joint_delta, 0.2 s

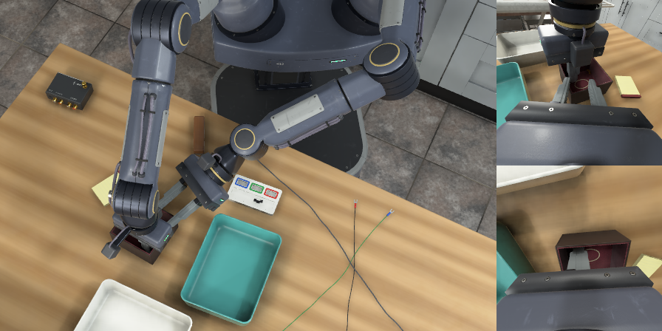R joints 15 56 -10 57 -12 61 21, 599 -404 20, 1 -1 -100, -58 -82 0, 0. L joints -19 89 42 64 32 -14 84, 554 -357 69, 45 -79 -41, -87 -50 0, 36. Torso joints 446. Base. Camera 1132 -274 1402, -45 6 -89, 9 100 2

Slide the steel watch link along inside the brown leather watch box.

R503493498522499493499500 L495499488498512503499500 B500500500
